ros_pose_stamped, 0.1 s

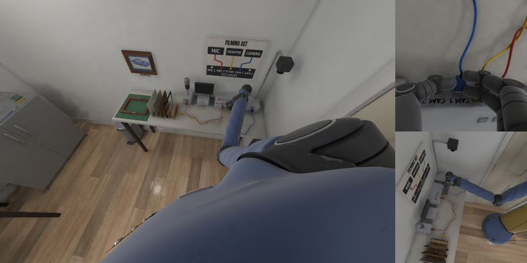R 686 -713 42, 24 3 -97, 51 85 15, 11, tips 0 -20 159, 15 11 160, -15 16 161. Base. Camera 117 -41 931, 48 -26 -84, -48 -87 0
pose: {position: {x: 0.6861, y: -0.7132, z: 0.0423}, orientation: {x: 0.274, y: 0.954, z: 0.049, w: 0.111}}
gripper: {position: 0.0110}
thumb: {thumb_x: 0.0000, thumb_y: -0.0200, thumb_z: 0.1590}
index: {index_x: 0.0152, index_y: 0.0113, index_z: 0.1599}
middle: {middle_x: -0.0152, middle_y: 0.0157, middle_z: 0.1611}
base: {forward: 0.0000, left: 0.0000, turn_left: 0.000}

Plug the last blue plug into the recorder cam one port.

pose: {position: {x: 0.6875, y: -0.7140, z: 0.0428}, orientation: {x: 0.274, y: 0.954, z: 0.049, w: 0.111}}
gripper: {position: 0.0000}
thumb: {thumb_x: 0.0000, thumb_y: -0.0159, thumb_z: 0.1563}
index: {index_x: 0.0152, index_y: 0.0104, index_z: 0.1596}
middle: {middle_x: -0.0152, middle_y: 0.0094, middle_z: 0.1578}
base: {forward: -0.0001, left: -0.0001, turn_left: 0.000}
